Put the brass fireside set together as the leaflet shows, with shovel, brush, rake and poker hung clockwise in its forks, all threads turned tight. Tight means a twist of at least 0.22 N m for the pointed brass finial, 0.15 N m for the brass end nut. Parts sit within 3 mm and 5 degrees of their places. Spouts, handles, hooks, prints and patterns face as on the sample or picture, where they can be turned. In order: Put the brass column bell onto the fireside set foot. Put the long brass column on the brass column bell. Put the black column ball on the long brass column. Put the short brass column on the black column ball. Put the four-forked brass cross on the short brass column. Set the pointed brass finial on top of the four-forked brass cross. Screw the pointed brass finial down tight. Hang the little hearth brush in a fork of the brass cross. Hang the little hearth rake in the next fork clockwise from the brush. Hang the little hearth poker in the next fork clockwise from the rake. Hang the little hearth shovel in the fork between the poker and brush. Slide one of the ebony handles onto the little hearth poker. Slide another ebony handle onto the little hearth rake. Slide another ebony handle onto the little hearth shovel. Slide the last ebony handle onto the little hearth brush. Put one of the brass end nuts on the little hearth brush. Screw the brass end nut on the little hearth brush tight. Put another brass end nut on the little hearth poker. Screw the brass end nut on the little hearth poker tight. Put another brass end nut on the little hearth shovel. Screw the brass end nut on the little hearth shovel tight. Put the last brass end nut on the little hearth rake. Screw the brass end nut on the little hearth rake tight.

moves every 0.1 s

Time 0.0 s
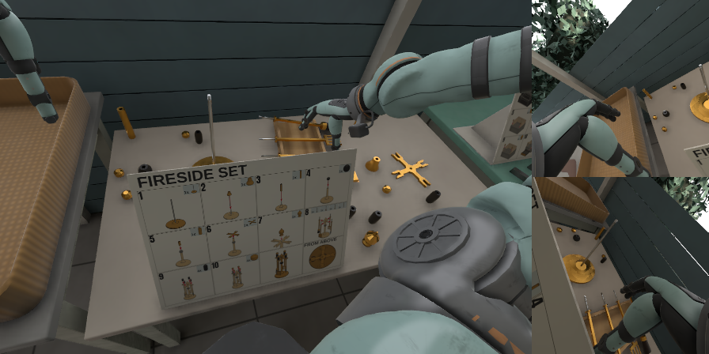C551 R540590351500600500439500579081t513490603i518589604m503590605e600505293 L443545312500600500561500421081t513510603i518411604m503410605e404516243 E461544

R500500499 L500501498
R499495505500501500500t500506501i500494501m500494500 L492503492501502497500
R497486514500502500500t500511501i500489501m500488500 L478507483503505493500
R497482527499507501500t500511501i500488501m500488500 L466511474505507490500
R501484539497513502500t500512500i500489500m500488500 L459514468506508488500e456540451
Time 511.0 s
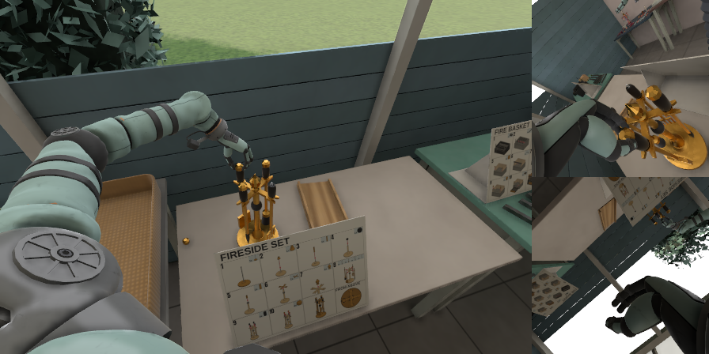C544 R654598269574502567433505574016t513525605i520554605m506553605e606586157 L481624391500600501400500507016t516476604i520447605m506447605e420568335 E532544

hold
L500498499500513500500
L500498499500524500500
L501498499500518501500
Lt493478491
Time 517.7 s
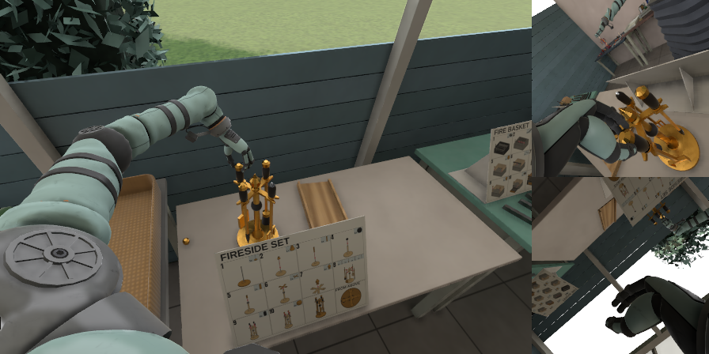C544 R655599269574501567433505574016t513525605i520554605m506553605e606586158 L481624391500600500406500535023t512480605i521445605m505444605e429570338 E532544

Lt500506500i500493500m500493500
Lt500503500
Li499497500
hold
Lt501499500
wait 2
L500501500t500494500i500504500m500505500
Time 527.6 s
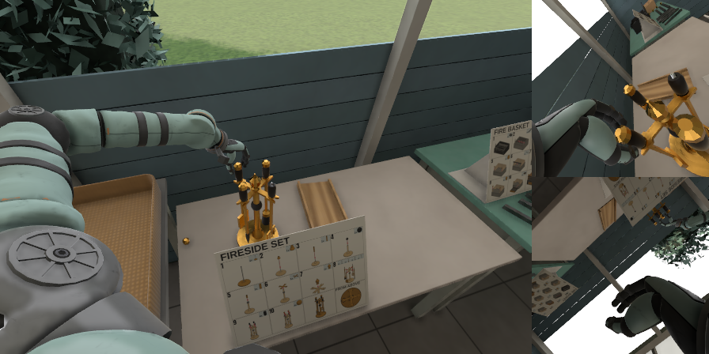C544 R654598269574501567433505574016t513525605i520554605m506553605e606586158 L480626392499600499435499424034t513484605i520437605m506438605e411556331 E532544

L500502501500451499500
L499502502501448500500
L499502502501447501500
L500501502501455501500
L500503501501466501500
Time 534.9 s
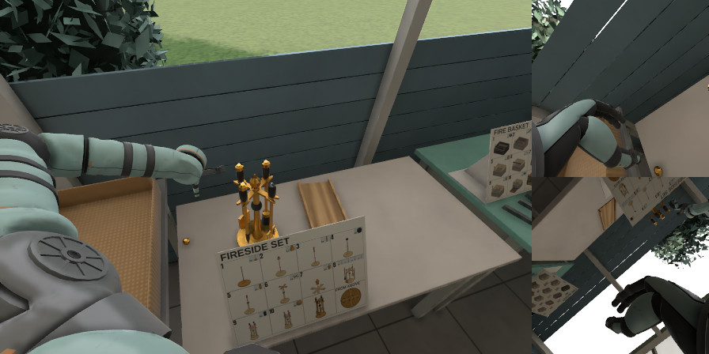C544 R655599269574501567433505574016t513525605i520554605m506553605e606586158 L444642384499600501550502413046t512490605i520431606m506431606e404562325 E532544

L476550492500502500500
L478550493500503500500
L479551494499504500500
L480551494499504499500
L482551494500504499500
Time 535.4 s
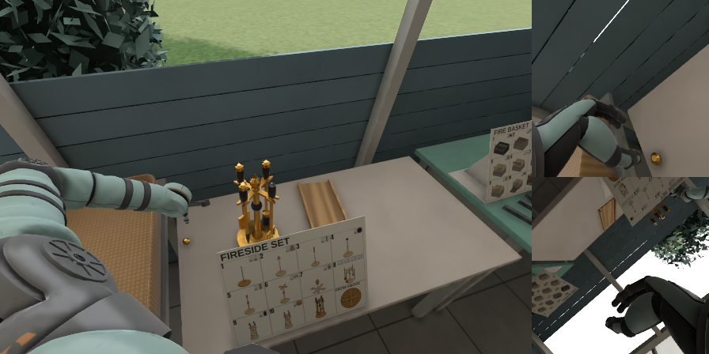C544 R655599269574501567433505574016t513525605i520554605m506553605e606586158 L433667381499600500545500411046t512490605i520431606m506431606e404576321 E532544

L483551494500503500500e510530495
L488542495
L493530498
L497519499
L499511499
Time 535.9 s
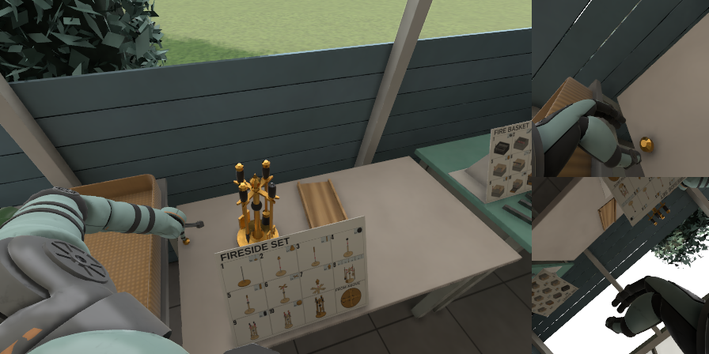C544 R655599269574501567433505574016t513525605i520554605m506553605e606586158 L426689378500600499542499409046t512490605i520431606m506431606e409589319 E532544

hold
L500502500
hold
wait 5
L500501501
hold
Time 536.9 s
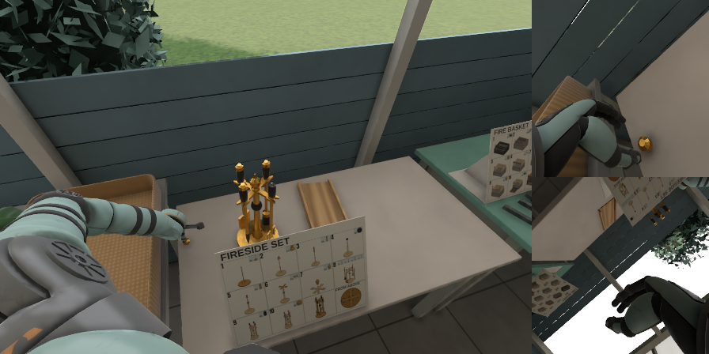C544 R655599269574501567433505574016t513525605i520554605m506553605e606586158 L426691378499600500542500409046t512490605i520431606m506431606e410590319 E532544

hold
hold
L500510499500501499500t500493500i500505500m500506500
L500519499
L500523500501500500500i500505500m500506500
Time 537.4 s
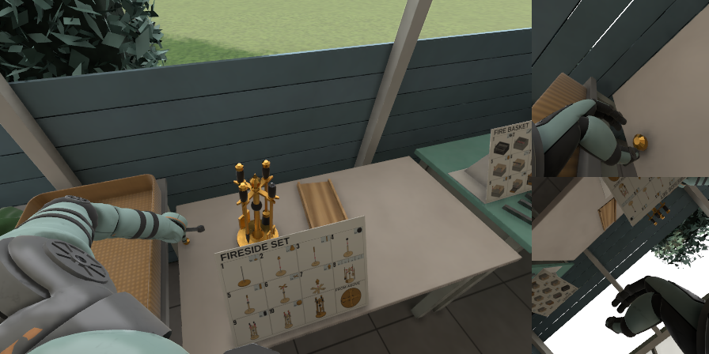C544 R655599269574501567433505574016t513525605i520554605m506553605e606586158 L426696378500600500541500409037t513485605i520435606m506436606e412593318 E532544

L500523500501500500500t500496499m499502499
L500522500t501491498i499505499m499504498
L501518500t500500499i500502500m500501500
L501511500t500502501
hold
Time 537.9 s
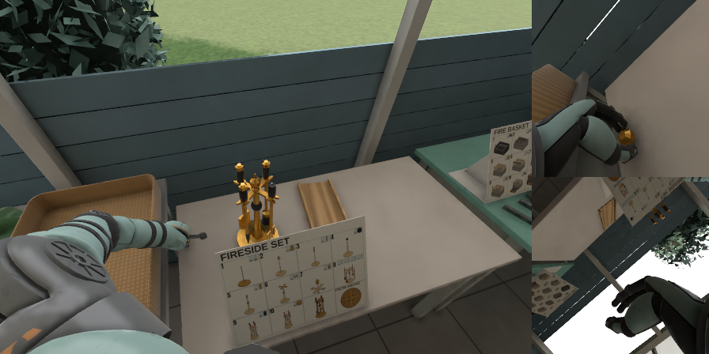C544 R655599269574501567433505574016t513525605i520554605m506553605e606586158 L426704378500600500541500409031t513482604i520439606m506438605e419602317 E532544

hold
Lt500497500i500504500m500503500
Lt500494500i500506500m500505500
Lt500494500i500506500m500505500
Lt500494500i500506500m500505500
Lt500495500i500506500m500505500
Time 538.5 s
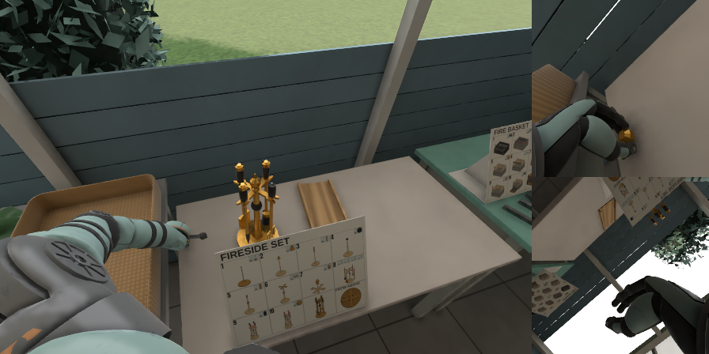C544 R655599269574501567433505574016t513525605i520554605m506553605e606586158 L426704378500600500541500409022t513478605i520444606m506443605e419602317 E532544

Lt500500499i500502500m500503500
Lt501492498i499504499m500503499
Lt501485496i499506498m499505498
Lt502481494i499508497m499507497
hold
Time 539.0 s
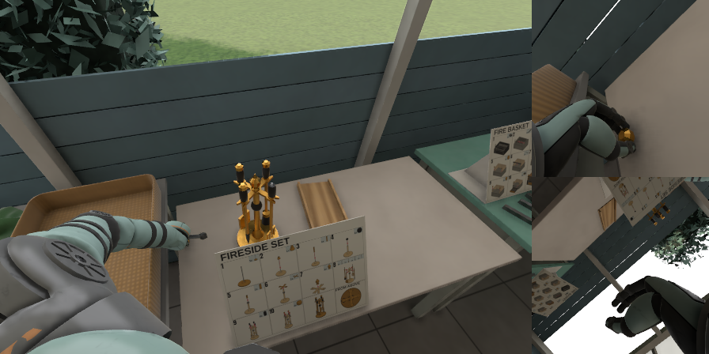C544 R655599269574501567433505574016t513525605i520554605m506553605e606586158 L426704378500600500541500409018t513476605i520446606m505445606e419602317 E532544

Lt502482495i498510497m500508497
Lm500509496
Lt501488497i499507498m500507497
L500499499i499507498
L500488500m500506498
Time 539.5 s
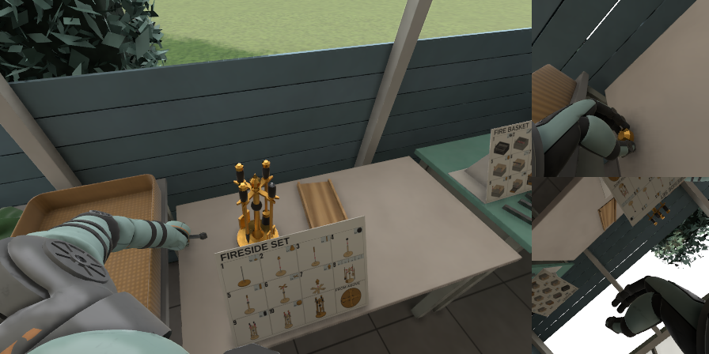C544 R655599269574501567433505574016t513525605i520554605m506553605e606586158 L426704378500600500541500409017t513476605i520447606m505445605e419601317 E532544

L501474500t501487496e479475507
L506462500t501486496
L510454500500501501500t502484495i498508497m500507497
L513451501500502501500t502483494m500508496
L516451501500502500500t502482494i498509497
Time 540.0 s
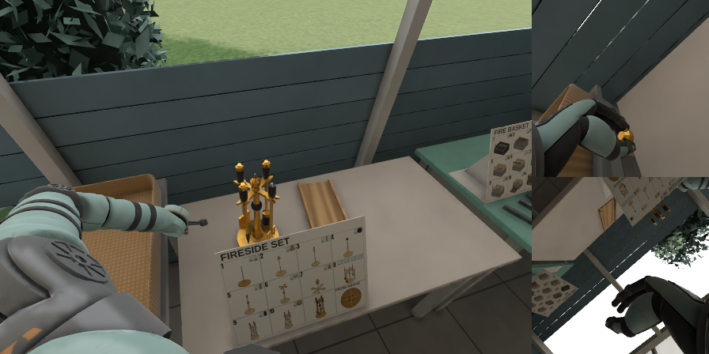C544 R655598269574501567433505574016t513525605i520554605m506553605e606586158 L430683379499600501540501408017t512476605i520447605m506445605e407585320 E532544

L517451501500502500500e488464507
L518452500500502501500e491466506
L520452500500503501500e493467505
L522453500500503500500
L524454500500503500500
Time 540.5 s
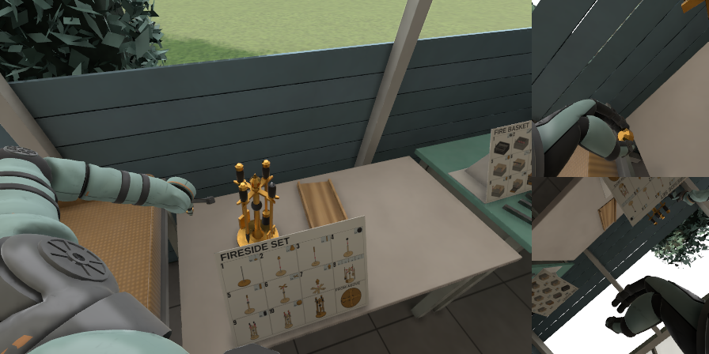C544 R655598269574501567433505574016t513525605i520554605m506553605e606586158 L441656379498600502536502407017t512475605i520447605m506445605e402567322 E532544

L526454500500503500500
L527456500500503500500
L529457500500503500500
L531459499499503500500
L534462499499503500500
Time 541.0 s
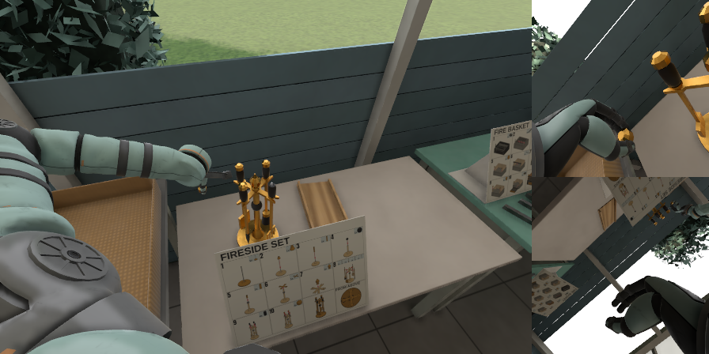C544 R655598269574501567433505574016t513525605i520554605m506553605e606586158 L456632378498600502530502405017t512475605i520447605m506445605e403557325 E532544

L536464499500504500500
L538466498500504499500
L541470497499504499500e521499516
L545475497499504499500e527502519
L547481497499504499500
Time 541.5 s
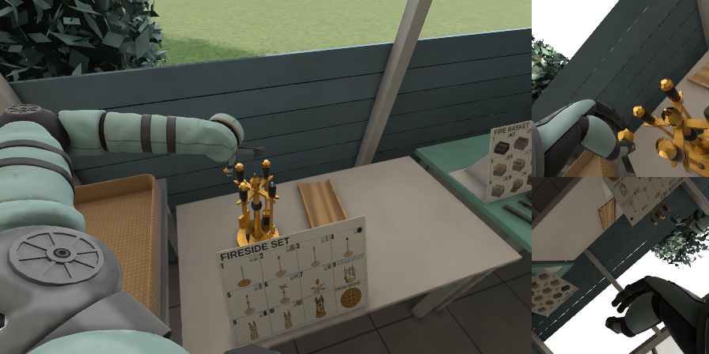C544 R655598269574501567433505574016t513525605i520554605m506553605e606586158 L478614377499600501523502403017t512475604i520447605m506445605e413557333 E532544

L549488496499504499500
L549499496500504499500
L546509496500504499500
L534517496500503499500
L520521497
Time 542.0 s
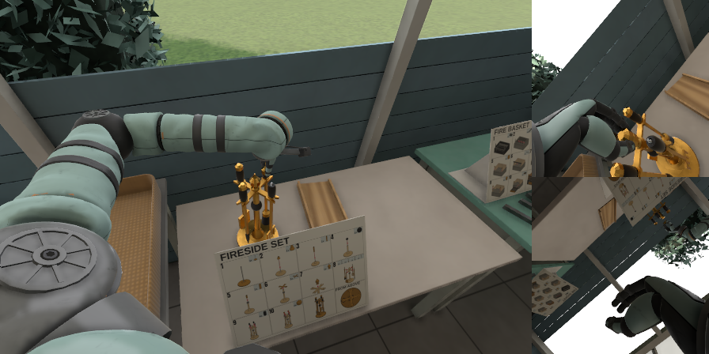C544 R654598269574502567433505574016t513525605i520554605m506553605e606586158 L501613375500600500517500401017t512475604i520447605m506445605e432565341 E532544

L508517498
L501510499
L498505500t503485496i499507498m499507498
Lt502487496i499506498m499506498
hold
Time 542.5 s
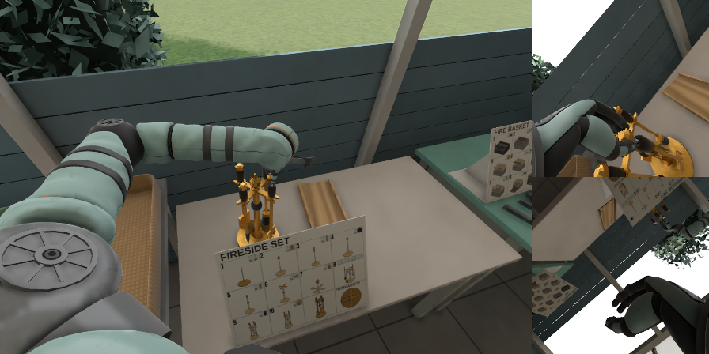C544 R654598269574501567433505574016t513525605i520554605m506553605e606586158 L505619375501600500516500401017t513476605i520447605m505445605e434568341 E532544

hold
L500501499
L501503499
L501505499
L500506499
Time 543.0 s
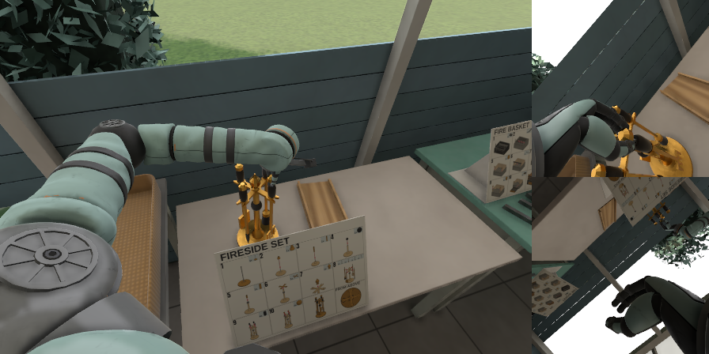C544 R654598269574502567433505574016t513525605i520554605m506553605e606586158 L505620374501600500516500401017t513475604i520447605m505445605e435568341 E532544

L500506499
L500506500
L499506500
L499506499
L499504499
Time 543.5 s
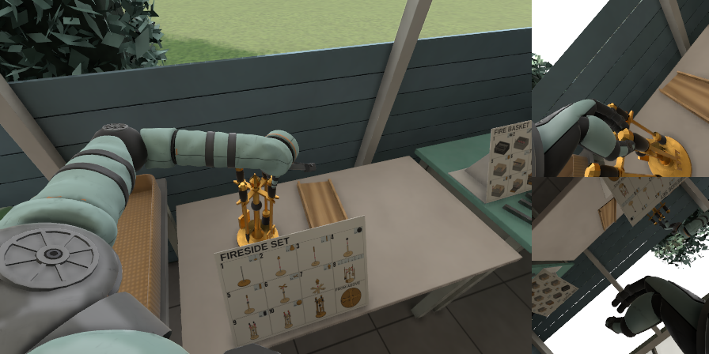C544 R654598269574502567433505574016t513525605i520554605m506553605e606586158 L505623374501600500516500401017t513475604i520447605m505445605e435570340 E532544

L499502500
hold
Li499507498
Lt501488497
L499502500500506500500t501485495i499508498m500508497
L499502499500517500500t502482494i499509497m500509496
L499502499499531500500t502480493i499510497m500510496
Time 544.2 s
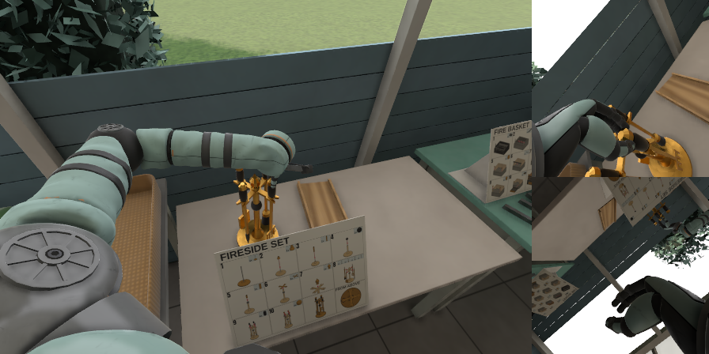C544 R654598269574502567433505574016t513525605i520554605m506553605e606586158 L505623374501600500505500400016t513475604i520447605m505445605e432570340 E532544

L498502499499544500500t502479493i498511497
L498502498500551500500
L498502498500554500500
L497503499499554499500
L497503500499551499500
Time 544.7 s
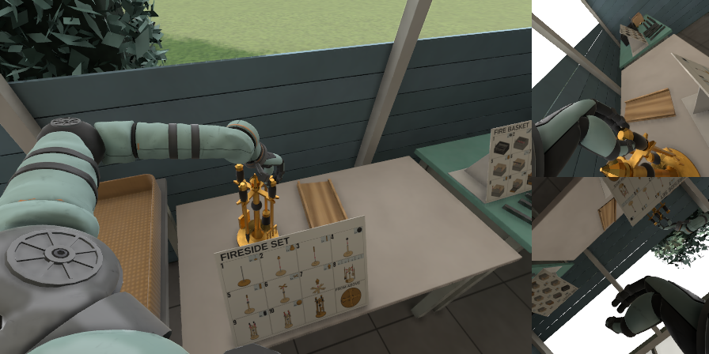C544 R654598269574501567433505574016t513525605i520554605m506553605e606586158 L505623374499600499423499436016t513475604i520447606m505445605e419564336 E532544

L497502501500550500500
L497502502500552500500
L498502501499553499500
L499502500499554499500
L499502500499551499500t500487496i499507498m500506498
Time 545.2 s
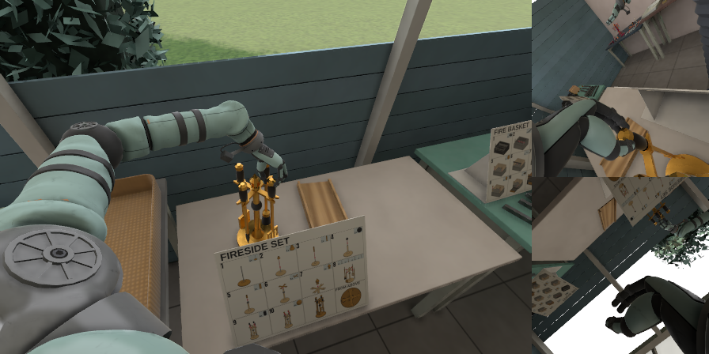C544 R654598269574501567433505574016t513525605i520554605m506553605e606586158 L504623374499600499404500528016t513475605i520447606m505445605e428568339 E532544

L499502500500540499500t500498500i500501500m500501500
L499502500500527500500t500501500i500499500m500499500
L499502500500514501500t500501500i500498500m500499500
L499502500500500501500t500501500i500498500m500498500
L499501499500487500500t500502500i500498500m500498500
